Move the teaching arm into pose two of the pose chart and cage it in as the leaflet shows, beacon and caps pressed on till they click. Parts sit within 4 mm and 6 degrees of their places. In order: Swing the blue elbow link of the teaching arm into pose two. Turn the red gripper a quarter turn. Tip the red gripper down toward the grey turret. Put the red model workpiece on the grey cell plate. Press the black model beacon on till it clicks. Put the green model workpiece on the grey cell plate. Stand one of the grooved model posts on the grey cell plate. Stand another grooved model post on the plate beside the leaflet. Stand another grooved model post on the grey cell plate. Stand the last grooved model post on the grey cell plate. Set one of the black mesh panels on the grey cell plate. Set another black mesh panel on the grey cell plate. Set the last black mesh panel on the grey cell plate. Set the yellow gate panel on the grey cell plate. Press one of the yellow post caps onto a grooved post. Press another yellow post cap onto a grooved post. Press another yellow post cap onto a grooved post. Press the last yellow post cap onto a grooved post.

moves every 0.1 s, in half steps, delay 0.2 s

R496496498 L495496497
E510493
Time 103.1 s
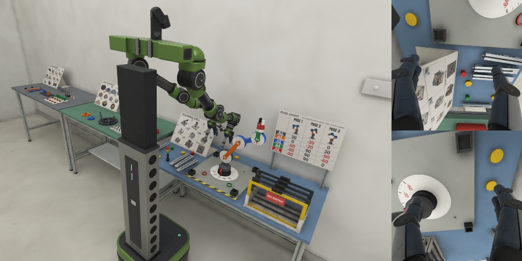C524 R577720680500600500561500580126t500425646i512574647m488574647e538633629 L544709693500600500440500420126t500575645i512426647m488426647e481620674

E535477
L494496499 E565457
E585443
E585442
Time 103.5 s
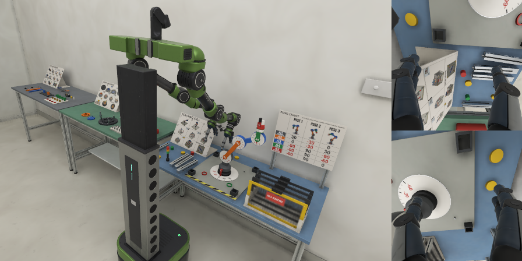C524 R577720680500600500561500580126t500425646i512574647m488574647e538633629 L544709692500600500439500420126t500575645i512426647m488426647e481619674

E564457
hold
hold
hold
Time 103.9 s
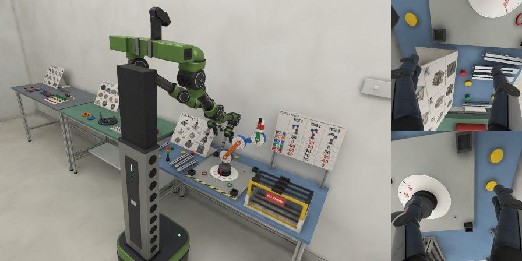C524 R577719680500600500561500580126t500425646i512574647m488574647e538633629 L544709693500600500439500420126t500575645i512426647m488426647e481619674

hold
R496498498
hold
Rt500501500i500499500m500499500 Lt500499500i500501500m500501500
R514494495504502495500t500509500i500491500m500491500 L502498496505498494500t500491500i500509500m500509500
R540490490508502487500t500512500i500488500m500488500 L514502492514496485500t500488500i500512500m500512500
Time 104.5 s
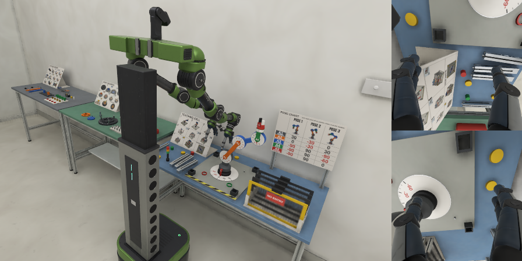C524 R577720680500600500561500580126t500425646i512574647m488574647e538633629 L544709693500600500439500420126t500575645i512426647m488426647e481619674

R568484484512504479500t500511500i500489500m500489500 L518500491522494473500t500489500i500511500m500511500
R590476477516506471500t500510499i500490499m500490499 L518494494527494462500t500489500i500511500m500511500
R603468471518508467500t500511500i500489500m500489500 L510484497527494452500t500489500i500511500m500511500
R614456465518510464500t500511500i500489500m500489500 L498470501528494444500t500489500i500511500m500511500
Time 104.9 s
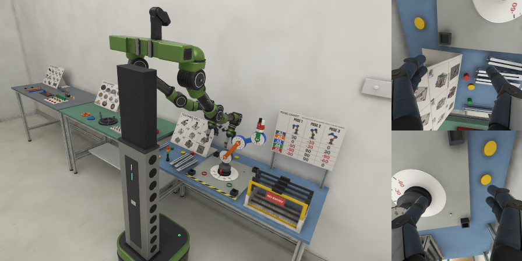C524 R586718678509599505562491578105t500438646i512560647m488560647e539636625 L548709692511599509442514420106t500562646i512439647m488439647e473631669

R619446459518512461500t500512500i500488500m500488500 L488456504529494438500t500489500i500511500m500511500
R620438453518514461500t500511500i500489500m500489500 L478442507529496436500t500489500i500511500m500511500
R616430448517514462500t500511500i500489500m500489500 L473432508531496434500t500489500i500511500m500511500
R611424445515516464500t500511500i500488500m500488500 L469426506532496436500t500489500i500511500m500511500
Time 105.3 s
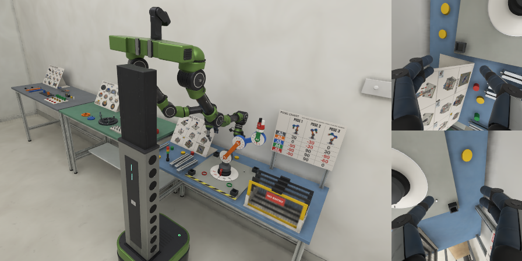C524 R606711672529595514562470572078t500452646i512547647m488547647e539640617 L548703693540588524454543422079t500549646i512453647m488453647e453648660

R607416443515516464500t500503500i500498500m500498500 L466420505532496436500t500497500i500501500m500501500
R601412437515518466500t500511498i500491499m500491499 L464414505532494436500t500489498i500509499m500509499
R597408435515518466500t500504500i500496500m500496500 L464414505532494439500t500496500i500505500m500505500
R593404433513518468500t500505500i500495500m500495500 L465422504528494447500t500496500
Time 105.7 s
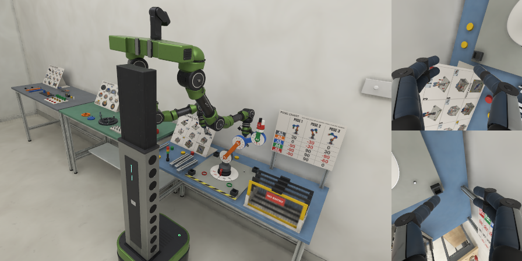C524 R624698663547586518561453564061t500461646i512538647m488538647e540643610 L544691694566564539475568431062t500540646i512460647m488460647e432657652

R586400431513518468500t500510499i500492499m500492499 L471438504522496459500t500491499i500507499m500507499
R580398430513518470500t500501500i500499500m500499500 L481460502514496472500t500499500i500501500m500501500
R575394427513520470500 Lt500501500
R571392425513520470500 L494492499
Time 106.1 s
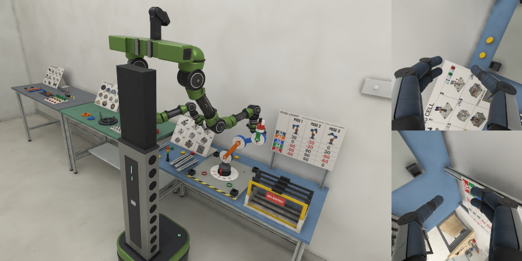C524 R639683653563575519557438554043t500470645i512531646m488531646e542644605 L540680695578541547495579439046t500531645i512468646m488468646e419660647

R564390422513522470500
R557388420514522472500
R551386417514522472500
R543386413512522473500
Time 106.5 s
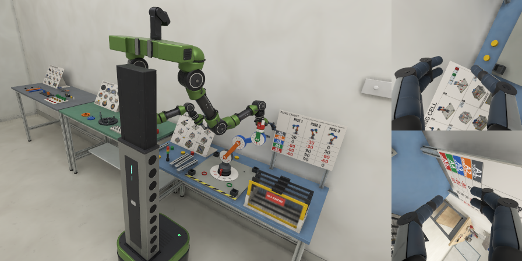C524 R650665641576563516552426543050t500466645i512533647m488533647e544644601 L540679695579538548498580441052t500535645i512466647m488466647e417660646

R535386409512522473500
R527388405514524475500
R519390398514524475500
R507396392514524475500
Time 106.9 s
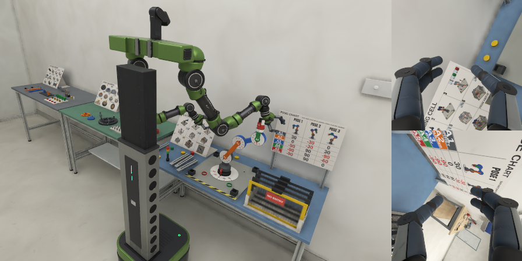C524 R657647626585551511546417531050t500466645i512533647m488533647e546644596 L539679695579538548498580441052t500535645i512466647m488466647e417660646

R495404386512524476500
R480416380513526478500
R468430374512526479500
R456448371510526480500
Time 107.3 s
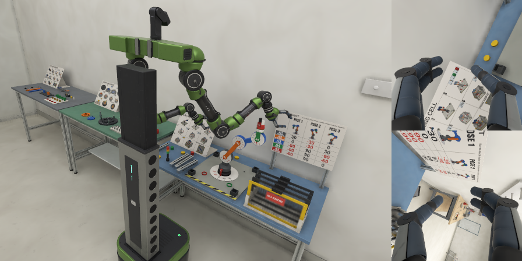C524 R658632609592539502538409519050t500466645i512533647m488533647e546646591 L540679695579538548498580441052t500535645i512466647m488466647e417660646

R443464367508526484500
R432482369506524485500
R424498372506524488500
R417512375504522489500
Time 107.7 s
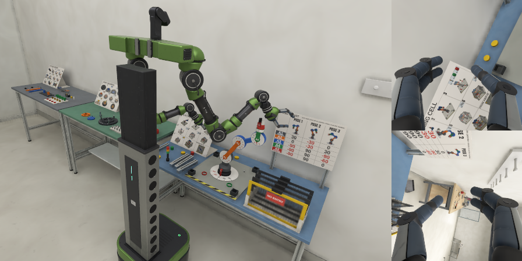C524 R650625588595530491531405509050t500466645i512533647m488533647e540650583 L540679695579538548498580441052t500535645i512466647m488466647e417660646

R412520379503520490500
R408528384501518492500
R405532386501518492500
R403536390500518490500
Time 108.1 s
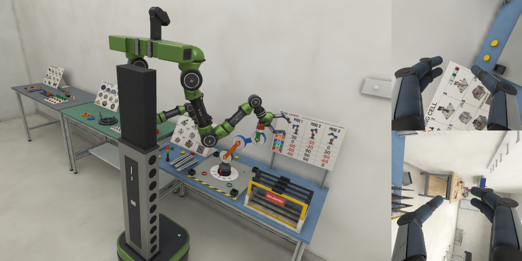C524 R637628568595525481526404504050t500466645i512533647m488533647e526656577 L539679695579538548498580441052t500535645i512466647m488466647e417660646

R400538393500518490500
R398540394500520487500
R397540395502520486500
R396538398502520483500
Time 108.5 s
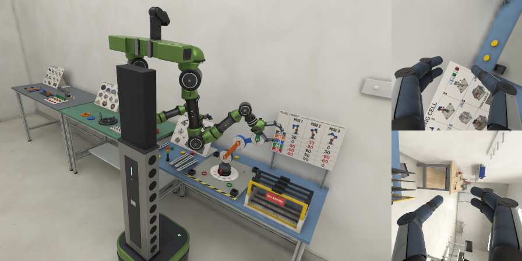C524 R622634550594520473522402501050t500466645i512533647m488533647e507660575 L539679695579538548498580441052t500535645i512466647m488466647e417660646

R398534404503520480500
R411528417503520480500
R429520435502518483500
R456512461502512489500
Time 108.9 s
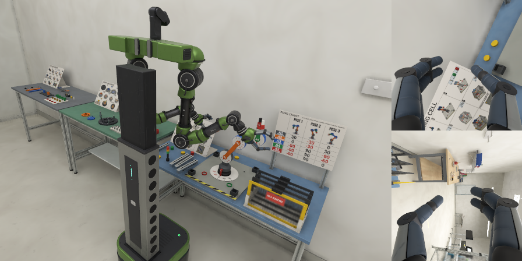C524 R606640535592512463512401498050t500466645i512533647m488533647e487659580 L539679695579538548498580441052t500535645i512466647m488466647e418660646

hold
hold
hold
hold
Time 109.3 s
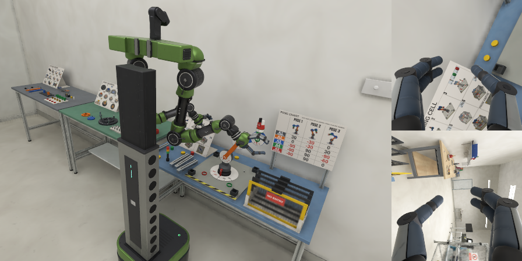C524 R601641530591508459507400497050t500466645i512533647m488533647e482658584 L539679695579538548498580441052t500535645i512466647m488466647e418660646

R496498498
R496498498
hold
hold
L496498498
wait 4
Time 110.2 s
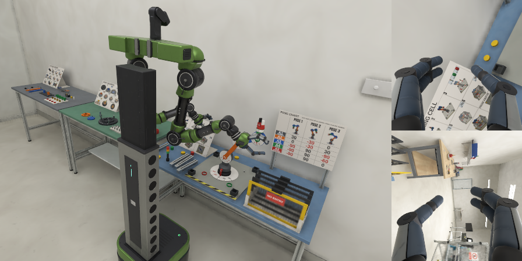C524 R601641530591508458507400497050t500466645i512533647m488533647e481658584 L539679695579538548498580441052t500535645i512466647m488466647e417660646

B498496501
B495491503
B492485505
B489479506
B485473507
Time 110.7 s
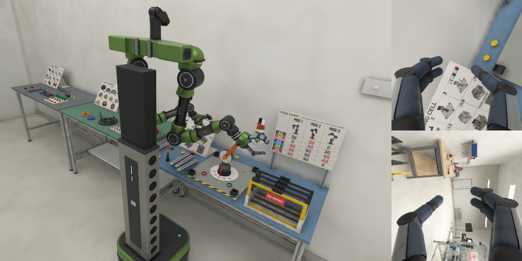C524 R602641529591508459507400497050t500466645i512533647m488533647e483658580 L539679694579538549498580440052t500535645i512466647m488466647e418660642

B483468509
B481463511
B478458512
B476454514
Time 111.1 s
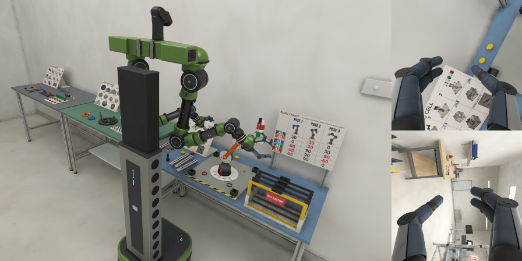C524 R610641519592508461507400497050t500466645i512533647m488533647e490658567 L543679683577538551500580441052t500535645i512466647m488466647e424660627

B474450515
B472447515
B470444516
B470441517
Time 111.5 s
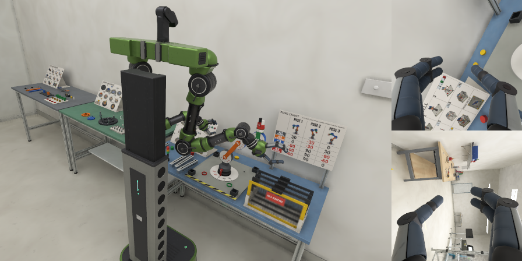C524 R623641506593508465507400498050t500466645i512533647m488533647e502658547 L549679666575538554502580440052t500535645i512466647m488466647e433660604

B469439518
B468437518
B467436519
B467436519
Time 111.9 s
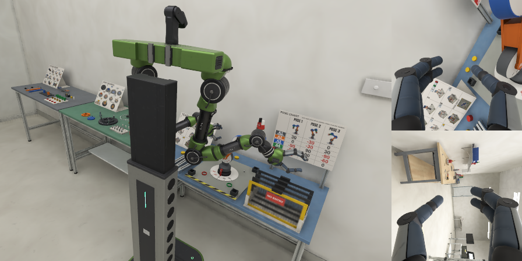C524 R641641489595508470508400498050t500466645i512533647m488533647e518658524 L558679645572538558505580441052t500535645i512466647m488466647e446660577

B467437519
B467437518
B467438518
B469440517
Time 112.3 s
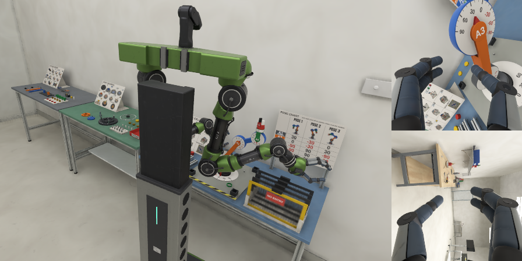C524 R661641472597508476508400498050t500466645i512533647m488533647e535658500 L569679623569538562509580441052t500535645i512466647m488466647e461660549

B470443517
B472445516
B473448515
B475452514
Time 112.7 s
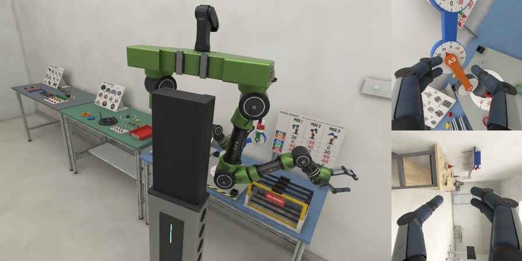C524 R680641457598508481508400499050t500466645i512533647m488533647e553658479 L581679603565538566512580442052t500535645i512466647m488466647e476660524

B477457513
B480461511
R494496502499500498500 B482466510
B484471509
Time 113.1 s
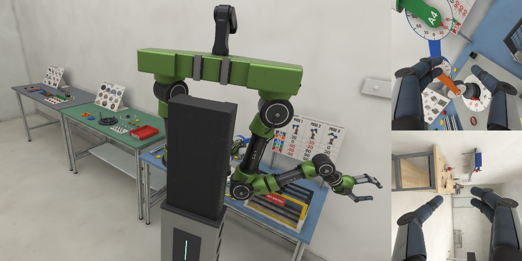C524 R695641446599508485508400499050t500466645i512533647m488533647e567658463 L590679588562538568514581442052t500535645i512466647m488466647e488660505

B487476507
B491482505
B494488504
B496494502
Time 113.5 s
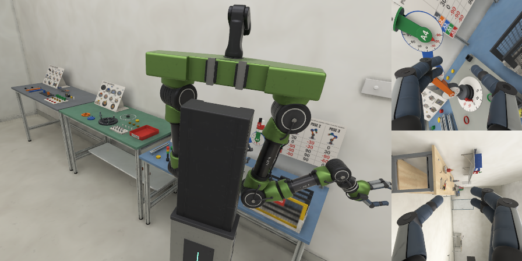C524 R705641440599507487507400499050t500466645i512533647m488533647e574658455 L596679579561538570516581443052t500535645i512466647m488466647e495660495

hold
hold
hold
hold
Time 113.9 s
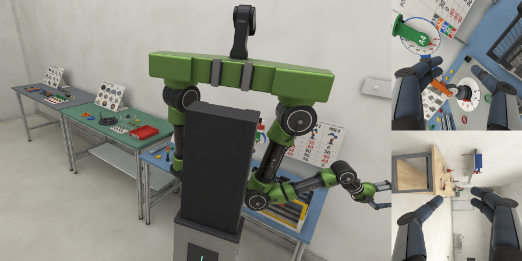C524 R706641439599507488507400499050t500466645i512533647m488533647e575658454 L597679577560538570516580443052t500535645i512466647m488466647e496660493

hold
hold
R499500496
hold
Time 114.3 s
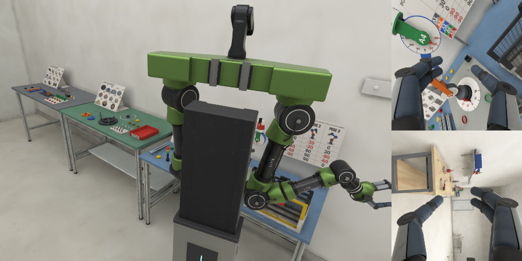C524 R706641439599507488507400499050t500466645i512533647m488533647e576658454 L597679578560538570516580443052t500535645i512466647m488466647e496660494

hold
L492496526510498492500
R497498499 L487492555522496484500
L480486589534492476500
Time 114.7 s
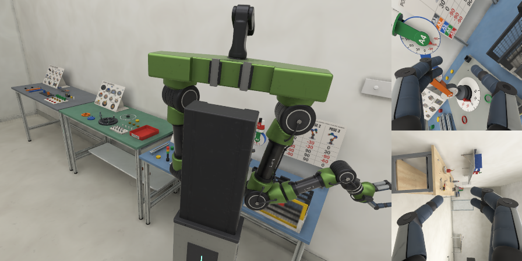C524 R706641439599507488507400499050t500466645i512533647m488533647e576658454 L597679578560538570516580443052t500535645i512466647m488466647e496660494

L476482610542490469500
L474482608543488470500
L475484593538488474500
L481488562526492485500
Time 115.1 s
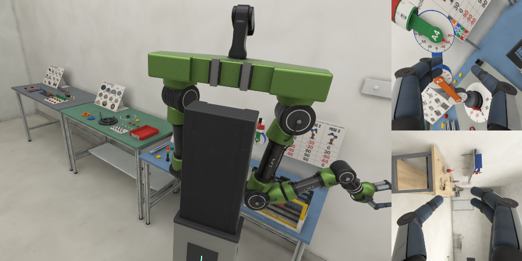C524 R706641439599507488507400499050t500466645i512533647m488533647e576658454 L595677592561517577529586458052t500535645i512466647m488466647e496660495

hold
hold
hold
hold
